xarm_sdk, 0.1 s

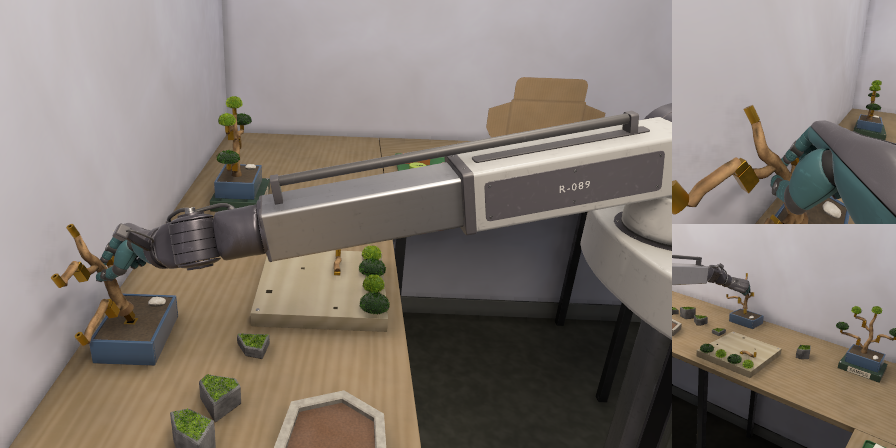R 947 -136 130, 69 -6 -72, 18 -95 25, 0, tips 16 37 121, 17 63 122, 7 33 70, -8 28 64, -17 31 56. Base. Camera 687 753 622, -13 -90 -42, -99 13 3
arm.set_servo_cartesian([947.4, -136.1, 129.6, 160.9, -40.0, 23.0])
arm.set_gripper_position(0)
arm.move_thumb(16.2, 36.9, 120.6)
arm.move_index(16.6, 63.3, 122.5)
arm.move_middle(6.9, 32.6, 70.1)
arm.move_ring(-7.8, 28.4, 64.1)
arm.move_little(-16.9, 31.3, 56.1)
base.move(0.0, 0.0, 0.0)

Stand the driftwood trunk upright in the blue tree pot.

arm.set_servo_cartesian([946.0, -138.2, 128.6, 160.5, -40.5, 24.2])
arm.move_thumb(19.9, 55.2, 112.1)
arm.move_index(18.7, 44.8, 116.7)
arm.move_middle(6.9, 32.0, 70.7)
arm.move_ring(-8.0, 28.5, 63.5)
arm.move_little(-16.3, 31.1, 57.6)
base.move(0.0, 0.1, 0.0)
